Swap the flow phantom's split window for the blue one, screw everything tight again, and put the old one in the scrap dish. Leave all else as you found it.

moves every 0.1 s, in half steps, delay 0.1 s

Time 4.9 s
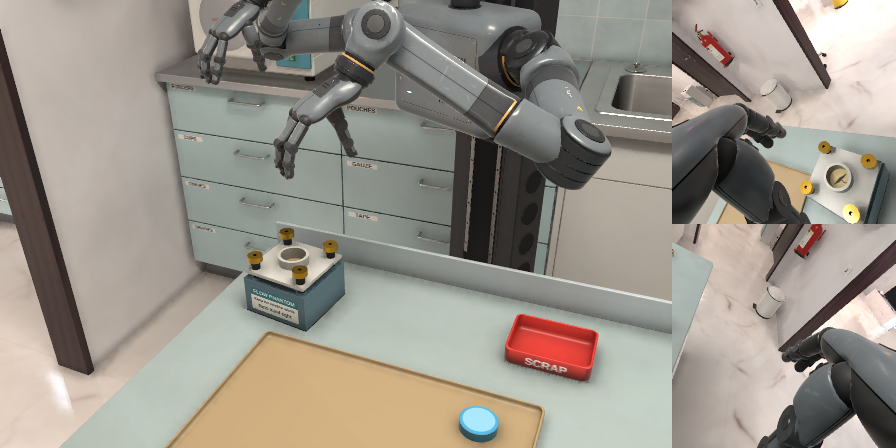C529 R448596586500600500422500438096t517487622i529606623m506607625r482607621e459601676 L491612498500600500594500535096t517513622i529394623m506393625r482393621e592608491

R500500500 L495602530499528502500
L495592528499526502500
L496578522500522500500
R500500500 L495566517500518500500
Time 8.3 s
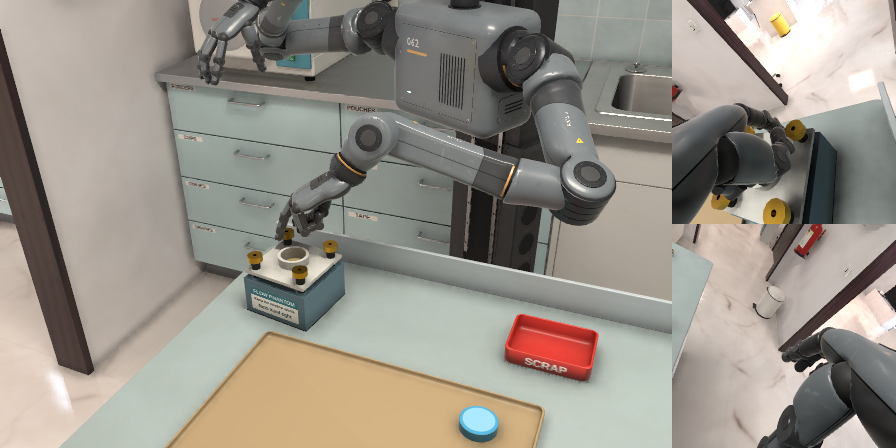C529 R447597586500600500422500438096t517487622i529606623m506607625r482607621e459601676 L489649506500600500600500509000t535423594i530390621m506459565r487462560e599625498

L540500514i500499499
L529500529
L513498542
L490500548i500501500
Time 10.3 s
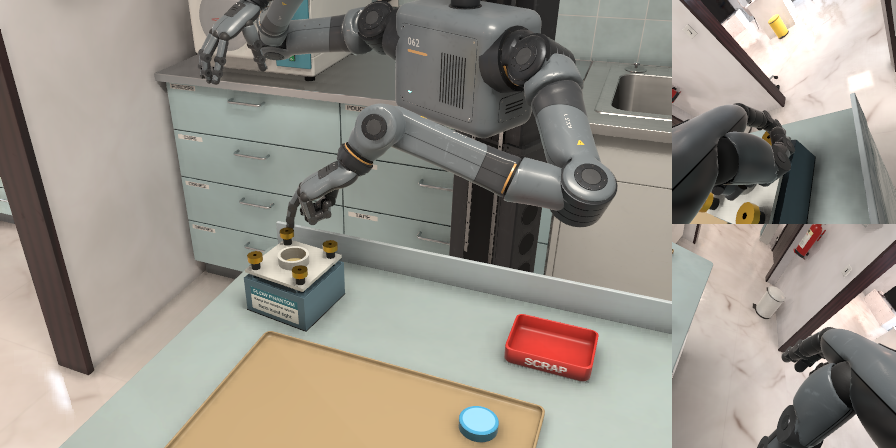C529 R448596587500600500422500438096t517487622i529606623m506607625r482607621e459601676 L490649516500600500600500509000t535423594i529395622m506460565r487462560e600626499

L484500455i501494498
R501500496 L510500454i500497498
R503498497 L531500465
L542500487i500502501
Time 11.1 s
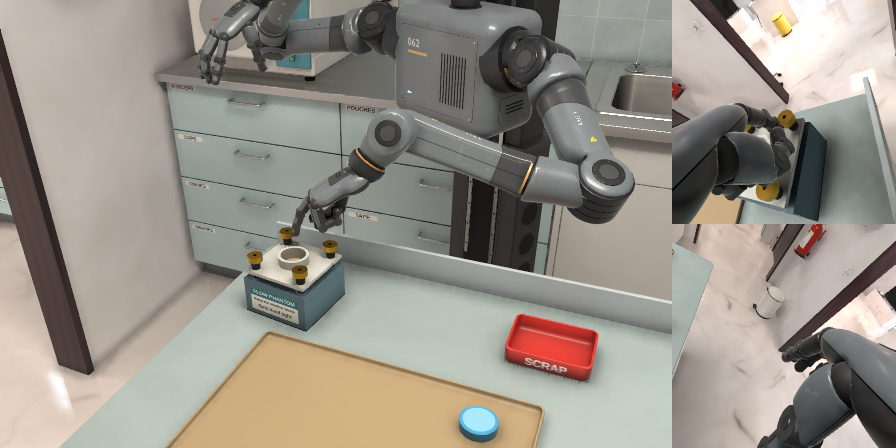C529 R448596586500600500422500437096t517487622i529606623m506607625r482607621e459601676 L496648510500600500599500510000t535423594i530390621m506460565r487462560e606624498

L469500535
L459498512
L457500489
L468500468
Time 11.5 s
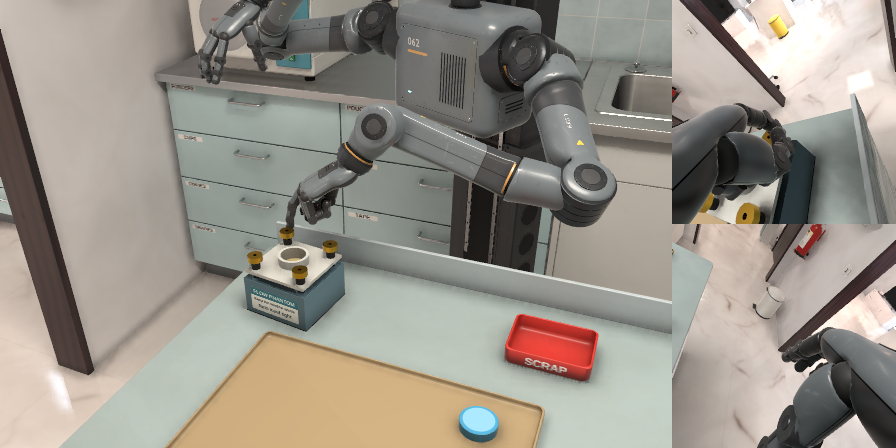C529 R448596587500600500422500438096t517487622i529606623m506607625r482607621e459601676 L490648516500600500600500509000t535423594i529395622m506460565r487462560e600626498

L484500455i501495499
L510500452i500497499
L531500465
L541500488i500501500
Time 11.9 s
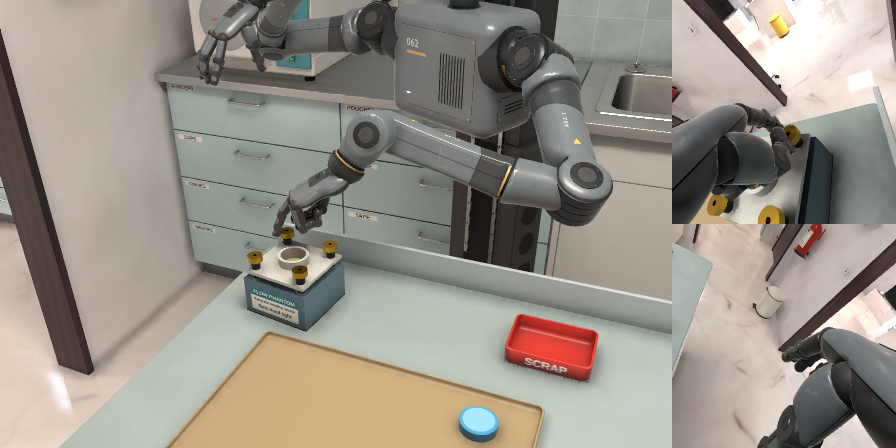C529 R447597586500600500422500438096t517487622i529606623m506607625r482607621e459601676 L488649507500600500600500509000t535423594i530387620m506460565r487462560e598625498

L539498509i500502501
L528500528
R499500502 L509500542i500503502
L488502547i500502501
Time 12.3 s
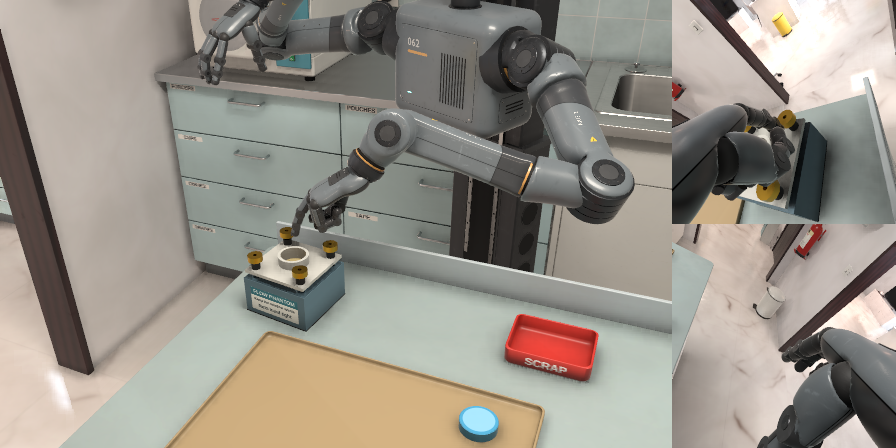C529 R448596586500600500422500437096t517487622i529606623m506607625r482607621e459601676 L496649511500600500599500510000t535423594i529391621m506460565r487462560e606625498

L469498535
L459498512i500499499
L457500489i501495498
L469500470i500497499
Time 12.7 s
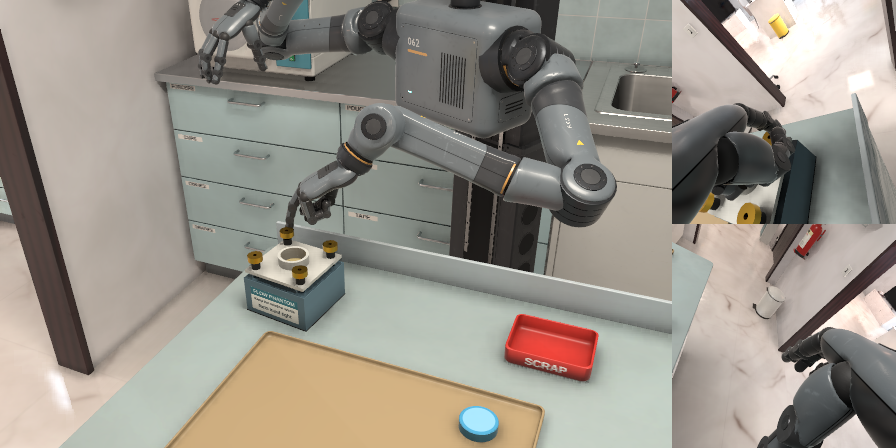C529 R448596587500600500422500438096t517487622i529606623m506607625r482607621e459601676 L490648516500600500600500509000t535423594i529395623m506460565r487462560e599626498

L486500454i501495498
R501500496 L510500452i500497499
L528500462i500499499
L524500482
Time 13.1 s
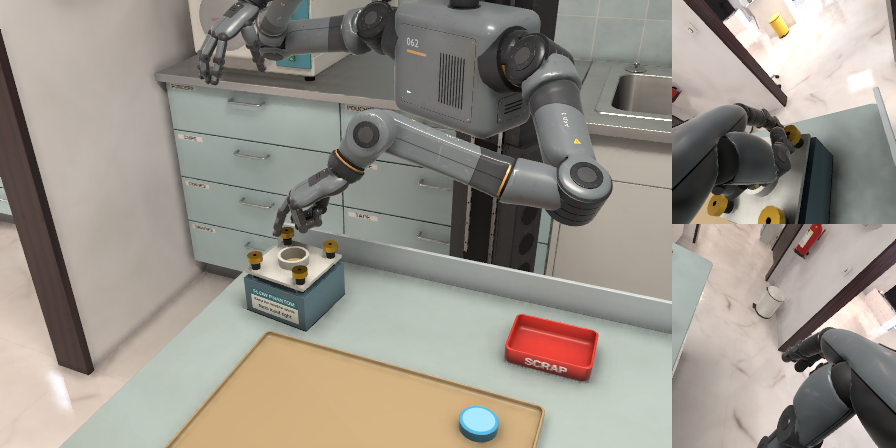C529 R447597586500600500422500438096t517487622i529606623m506607625r482607621e459601676 L488648507500600500600500509000t535423594i530387620m506460565r487462560e598625498

Li500501500
Li500501501
L496500500i500502501
L500500500
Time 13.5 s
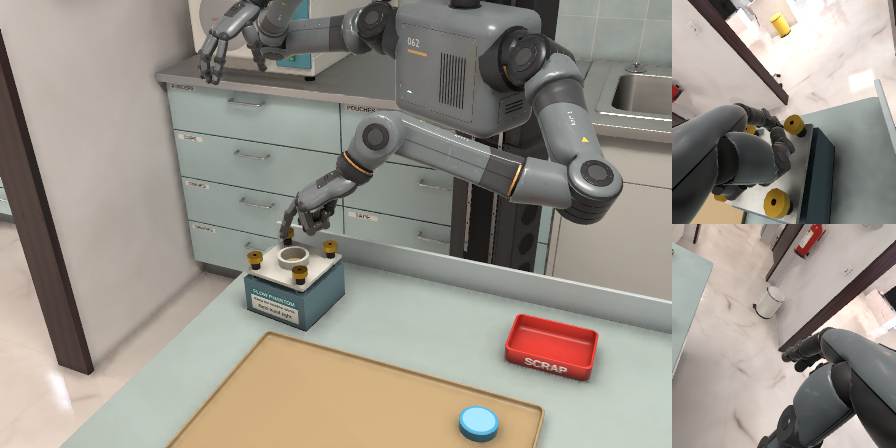C529 R448597586500600500422500438096t517487622i529606623m506607625r482607621e459601676 L490648506500600500600500509000t535423594i530389620m506460565r487462560e601624498

L519500506
L533500515
L529500531
L513498542
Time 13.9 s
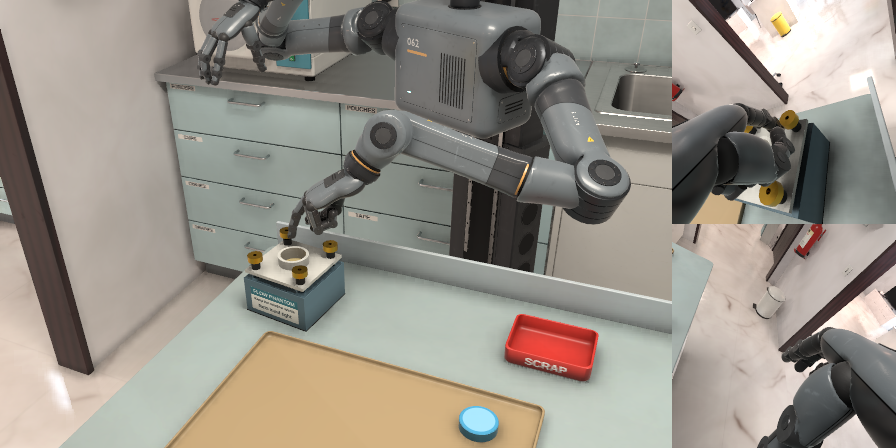C529 R448596586500600500422500438096t517487622i529606623m506607625r482607621e459601676 L495649508500600500599500510000t535423594i530390620m506460565r487462560e604624498

R499500504 L489498543
L470500531
L459502512
L457502489
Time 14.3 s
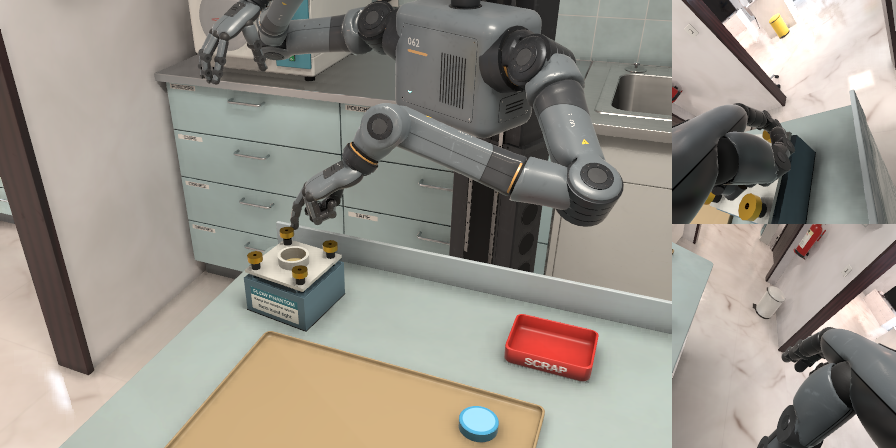C529 R448596587500600500422500438096t517487622i529606623m506607625r482607621e459601676 L491648516500600500600500509000t535423594i529395622m506460565r487462560e599626498

L468500468i501495498
L485500455i501495498
R501500496 L511500455i500497499
L531500465
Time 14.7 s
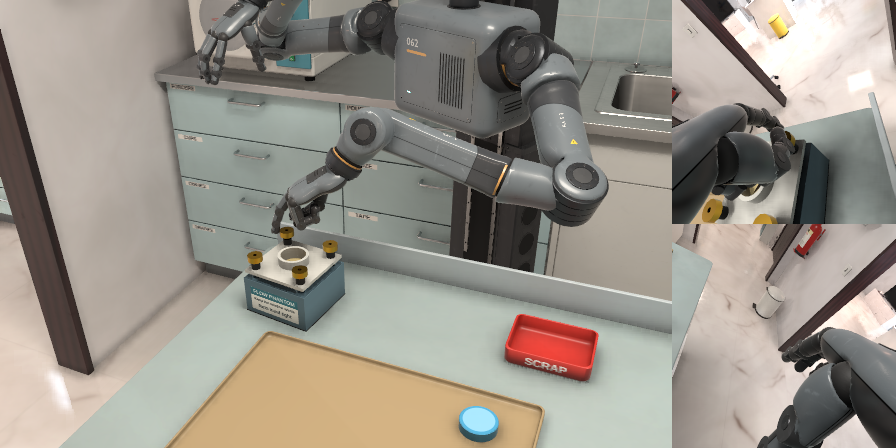C529 R447597587500600500422500438096t517487622i529606623m506607625r482607621e459601676 L487648510500600500600500509000t535423594i530389620m506460565r487462560e596625498

R503498499 L542498487
L539498509i500502501e541490499
R499500502 L528500528i500503501
L509500542i500504502
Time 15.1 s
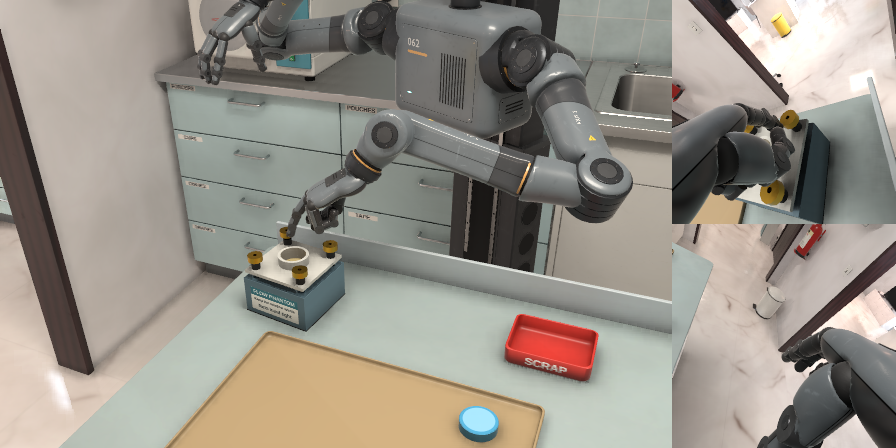C529 R448596586500600500422500438096t517487622i529606623m506607625r482607621e459601676 L495648507500600500599500510000t535423594i530387619m506460565r487462560e605623498

R499500504 L488502547i500503501
L469500535
L460498514
L456500491
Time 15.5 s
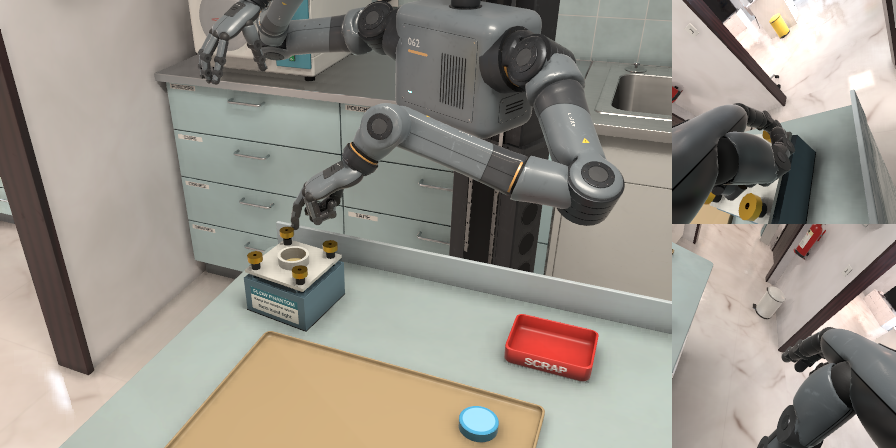C529 R448596587500600500422500438096t517487622i529606623m506607625r482607621e459601676 L492648516500600500600500510000t535423594i529395622m506460565r487462560e602625498

L468502468i501494498
L486500454i501494498
R501500496 L510500452i500496499
L530500462
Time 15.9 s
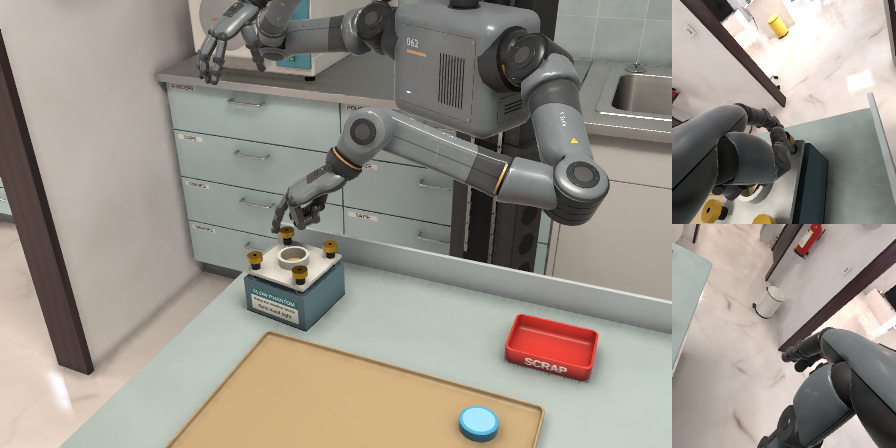C529 R447597587500600500422500438096t517487622i529606623m506607625r482607621e459601676 L487648510500600500600500509000t535423594i530388620m506460565r487462560e596625497

R505498498 L542498487
L541498510i500502501
R499500502 L527500530i500501501
R499500504 L509500542i500502501
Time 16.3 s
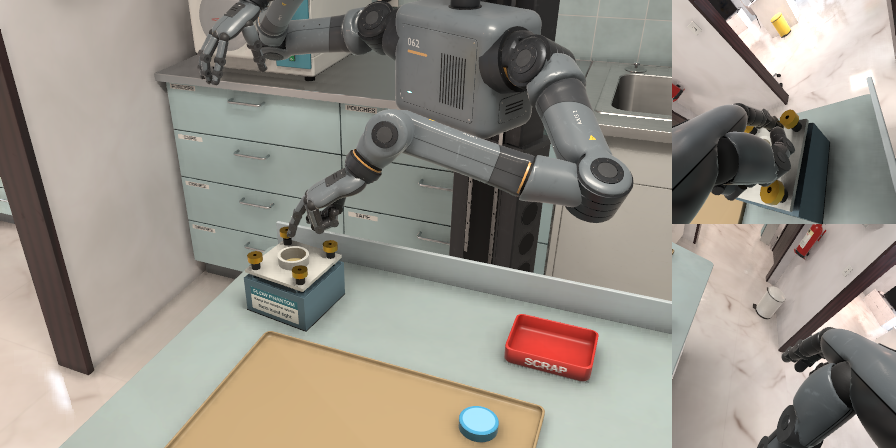C529 R448596586500600500422500438096t517487622i529606623m506607625r482607621e459601675 L495648508500600500599500510000t535423594i530387620m506460565r487462560e605623497

L488500547
L469500535i500500499
L458500513i500499499
L456500491i500498499
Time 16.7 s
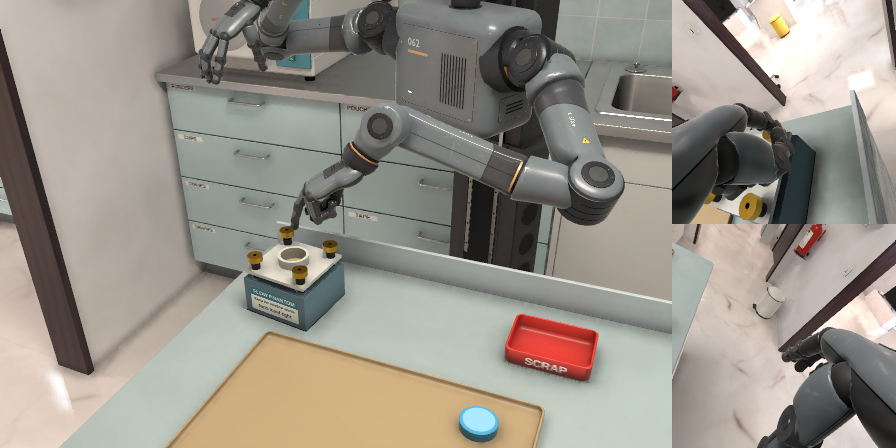C529 R448596587500600500422500438096t517487622i529606623m506607625r482607621e459601676 L492648516500600500600500509000t535423594i529394622m506460565r487462560e602625498

L468500468i501495498
L484500453i501494498
L510500452i501496498
L532500463
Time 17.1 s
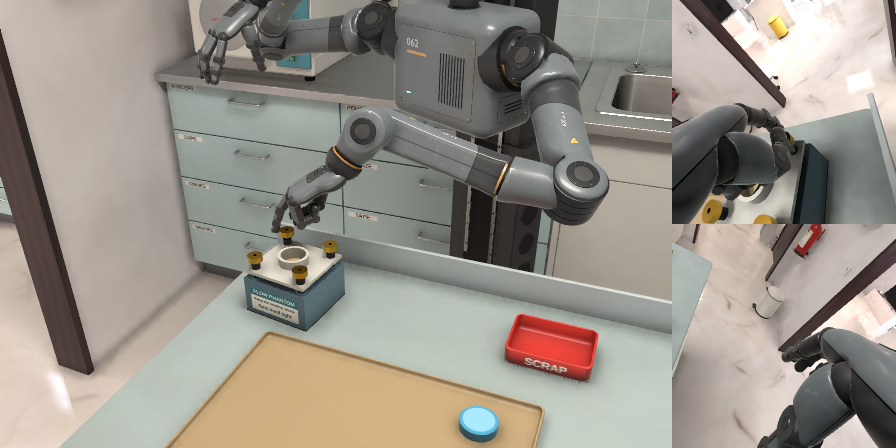C529 R447597587500600500422500438096t517487622i529606623m506607625r482607621e459601676 L486648510500600500600500509000t535423594i530389620m506460565r487462560e596625497

R503498499 L542500487
L539498509i500501500
L527498530
R499502504 L509500542
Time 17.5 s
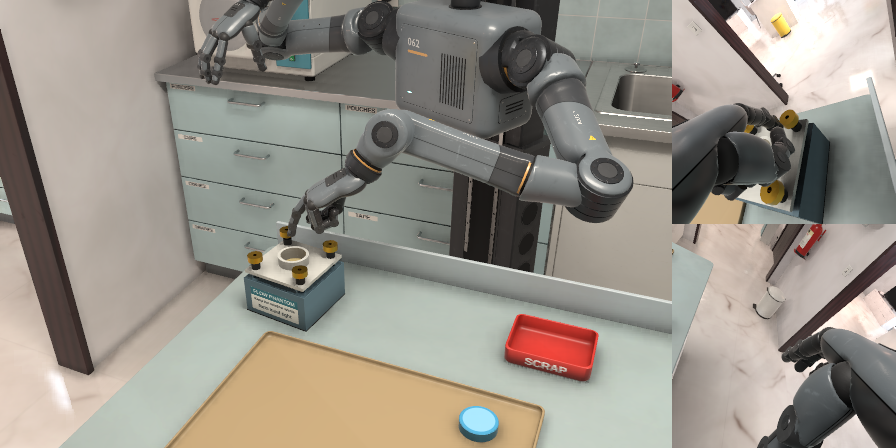C529 R448596586500600500422500438096t517487622i529606623m506607625r482607621e459601676 L495648508500600500599500510000t535423594i530388619m506460565r487462560e605623497

L487502544i500499500
L469500535i500499500
L458500513i500497500
L454500490
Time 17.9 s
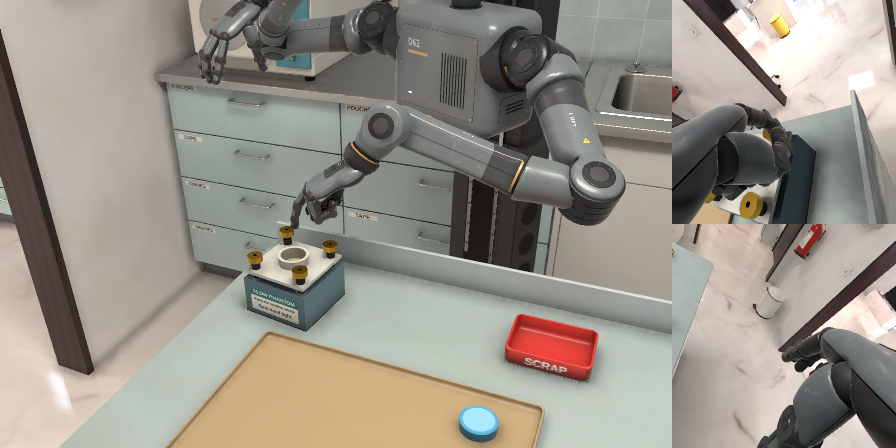C529 R448596587500600500422500438096t517487622i529606623m506607625r482607621e459601676 L492648516500600500600500510000t535423594i529393621m506460565r487462560e602625498

L466502467
L484500455i500497499
R501498496 L511500455i500498499
R503498497 L527498465
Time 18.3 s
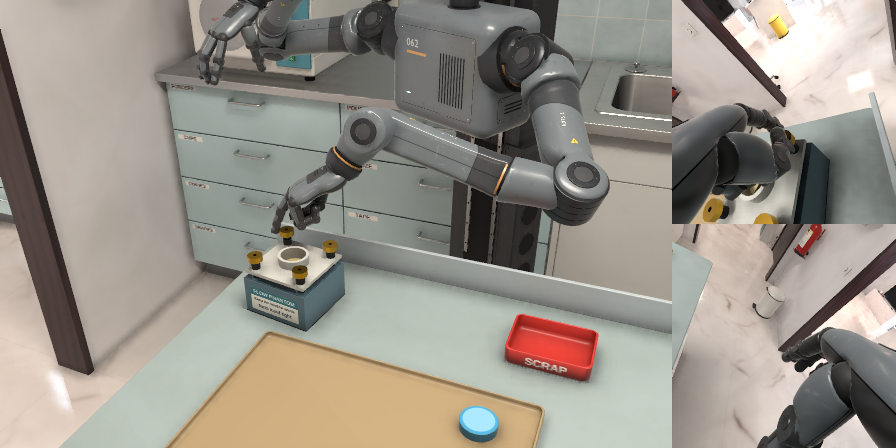C529 R447597587500600500422500438096t517487622i529606623m506607625r482607621e459601676 L487648509500600500600500509000t535423594i530388620m506460565r487462560e596625497

L522498483i500502501
hold
Li500502501
R497500501 L496502500i500502500
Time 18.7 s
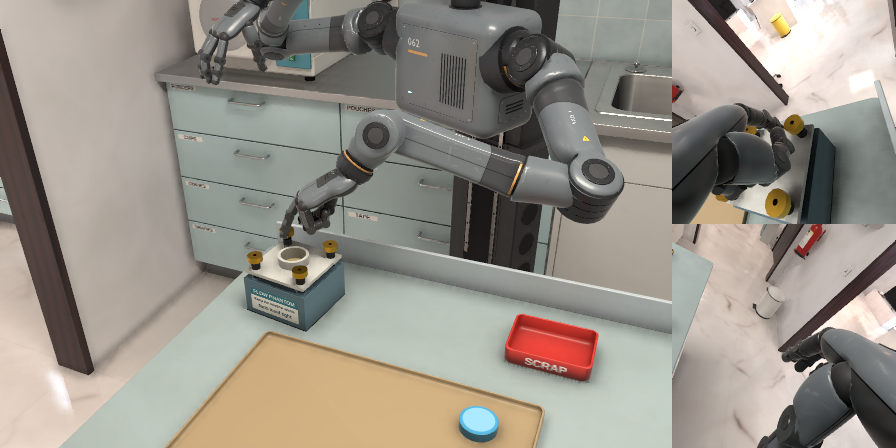C529 R448596586500600500422500438096t517487622i529606623m506607625r482607621e459601676 L491648506500600500600500509000t535423594i530389620m506460565r487462560e601623497

hold
R502500501
L504498501
L512494496
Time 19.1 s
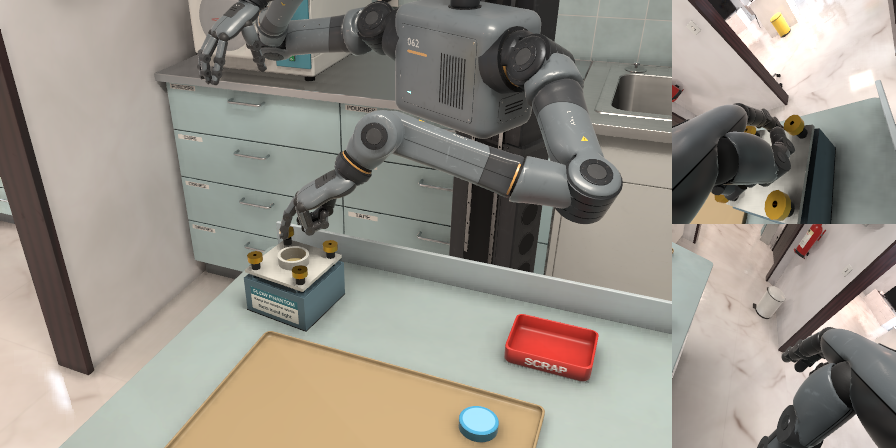C529 R448597586500600500422500438096t517487622i529606623m506607625r482607621e459601676 L490648506500600500600500509000t535423594i529390620m506460565r487462560e601623497

L519490490
L513482484
L498476473
L471484454
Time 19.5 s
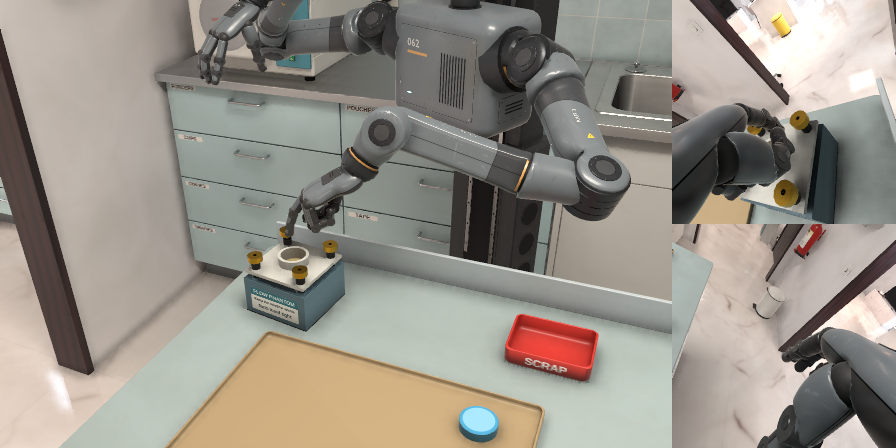C529 R448596586500600500422500438096t517487622i529606623m506607625r482607621e459601676 L493645504500600500600500509000t535423594i529390620m506460565r487462560e603622497

L449496439
L443502437
L450502441
L463500453
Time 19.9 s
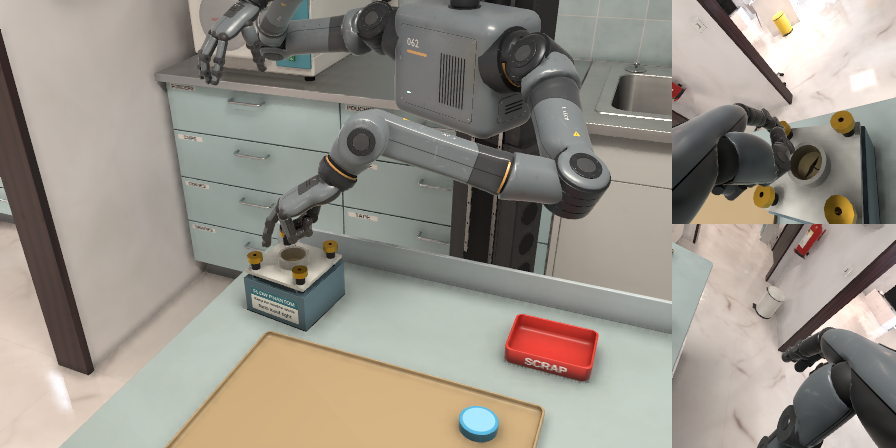C529 R447597586500600500422500438096t517487622i529606623m506607625r482607621e459601676 L482644489500600501600499509000t535423594i529390620m506460565r487462560e592620495

L473500466
L484500481
hold
hold
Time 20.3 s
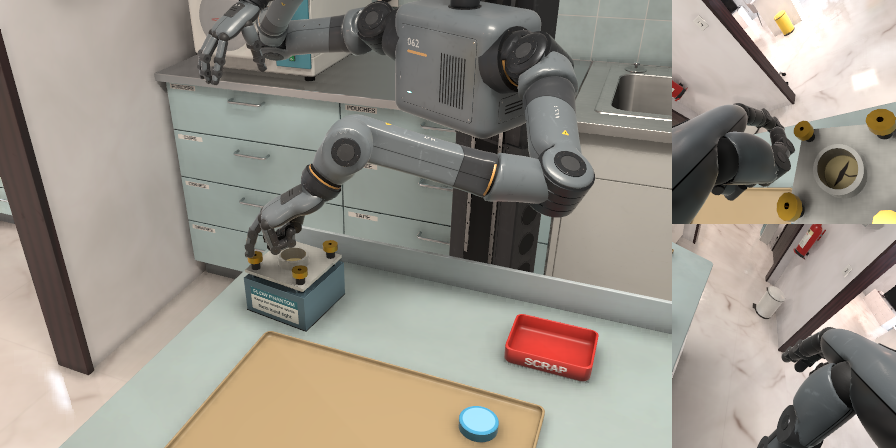C529 R448597586500600500422500438096t517487622i529606623m506607625r482607621e459601676 L478644485500600501600500509000t535423594i529390620m506460565r487462560e588619495

hold
hold
hold
L501500498
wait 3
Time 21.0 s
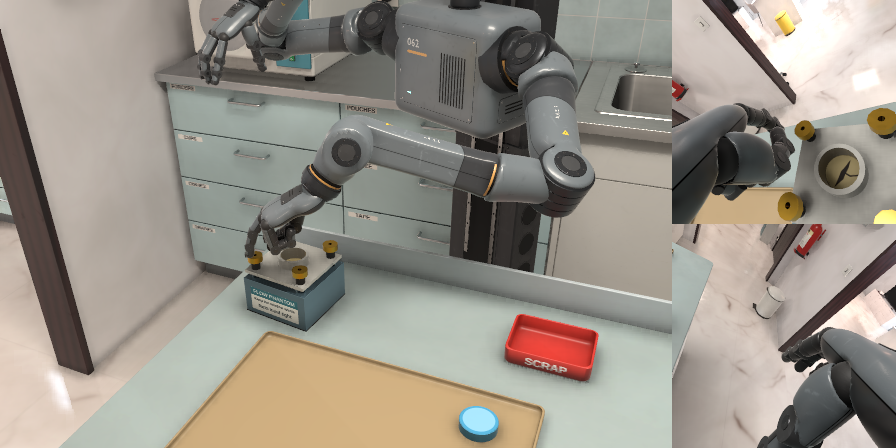C529 R448597586500600500422500438096t517487622i529606623m506607625r482607621e459601676 L478644484500600500600500510000t535423594i530390620m506460565r487462560e588619495

L496512500
L488524502
L486524507
L490516513
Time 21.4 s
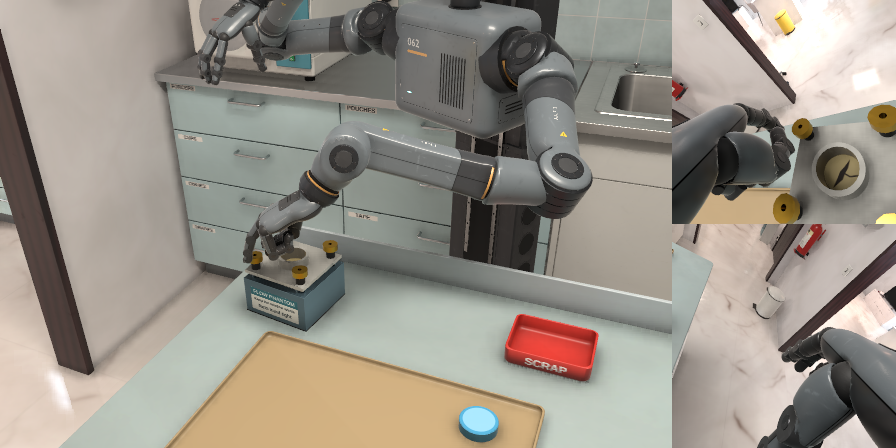C529 R448597586500600500422500438096t517487622i529606623m506607625r482607621e459601676 L476647485500600500600500510000t535423594i530390620m506460565r487462560e587620495

L505506509
L523502503
L535500503
L540500514
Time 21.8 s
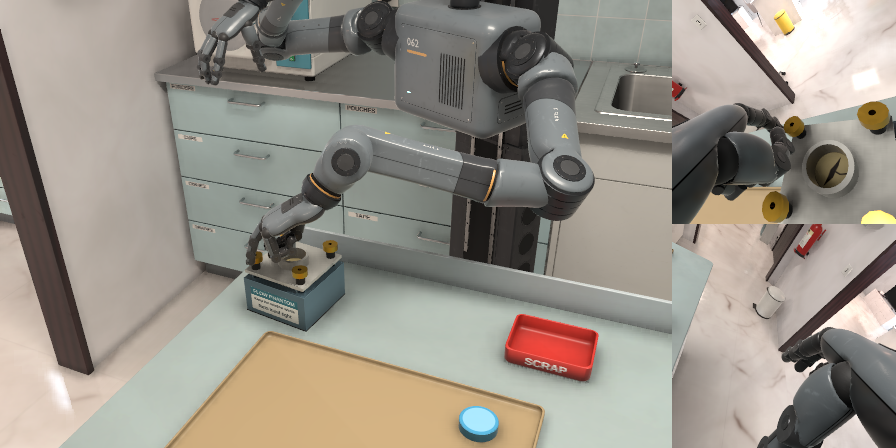C529 R448597587500600500422500438096t517487622i529606623m506607625r482607621e459601676 L479649486500600500600500510000t535423594i530390620m506460565r487462560e589621496

L529500529
L512498541i500501501
L489498545i500501501
L471500536
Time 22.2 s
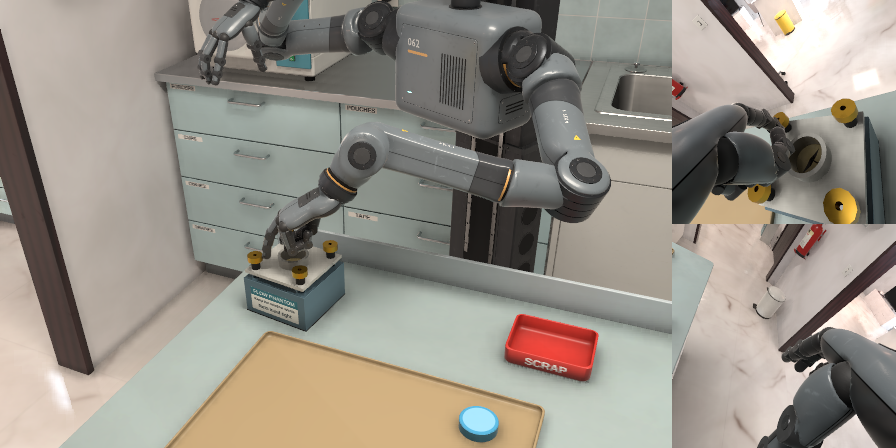C529 R448596586500600500422500438096t517487622i529606623m506607625r482607621e459601676 L484649492500600500599500510000t535423594i529391621m506460565r487462560e595622496

L461500512i500498499
L457500489i500496499
L469500469i500496499
L486500454i501495498
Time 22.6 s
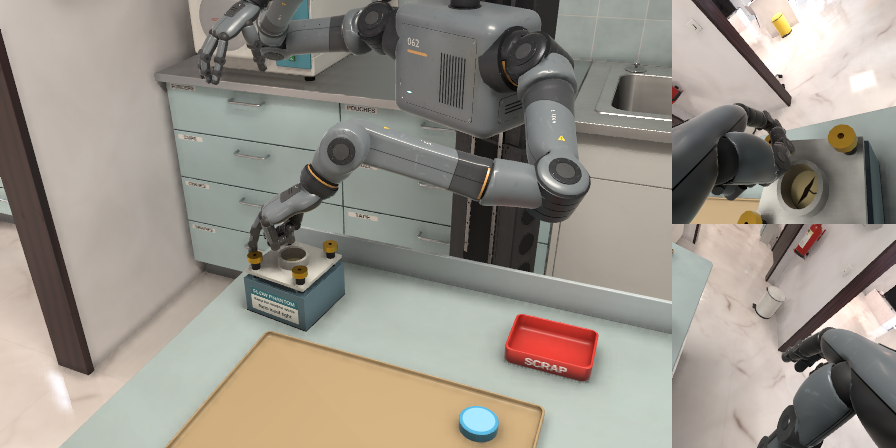C529 R448597587500600500422500438096t517487622i529606623m506607625r482607621e459601676 L475649494500600501600500508000t535423594i529392622m506460565r487462560e588623497

L512500453i500497498
R503498497 L532502463i500500499e531488493
L542500487i500501500
L541496510
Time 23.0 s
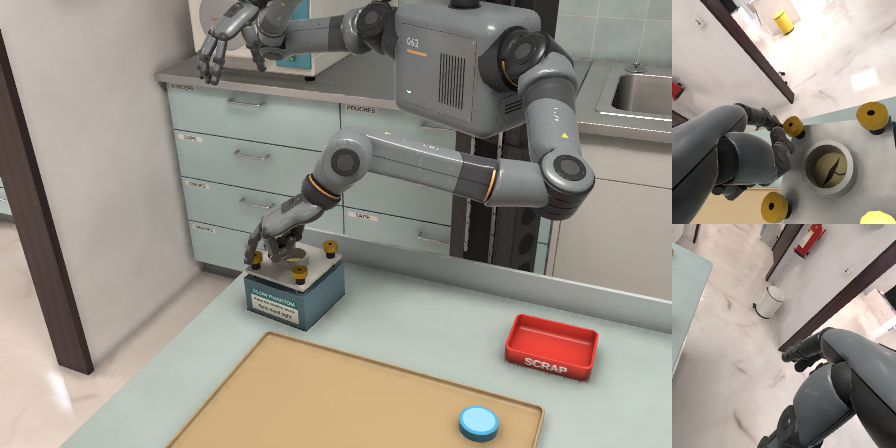C529 R448596586500600500422500438096t517487622i529606623m506607625r482607621e459601676 L479649486500600500600500509000t535423594i530388619m506460565r487462560e589621496

L527500530i500502501
L510500540
L488500541i500501501
L470500531
